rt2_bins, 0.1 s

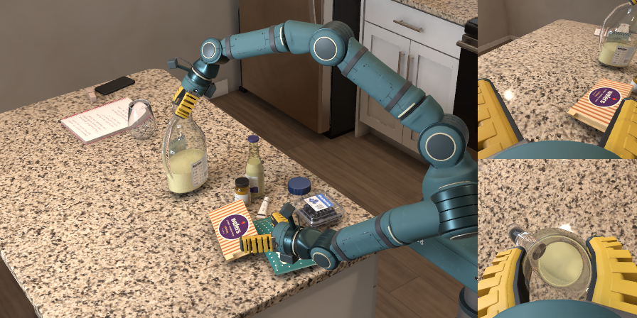R 464 -787 267, 52 -25 -82, -42 -91 1, 54. L 566 -268 192, 34 -93 -14, -94 -33 -7, 87. Camera 1344 891 1241, -46 -72 -52, -83 56 -4

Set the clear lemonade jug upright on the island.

0 127 128 123 128 128 126 126 128 128 128 128 128 128 1
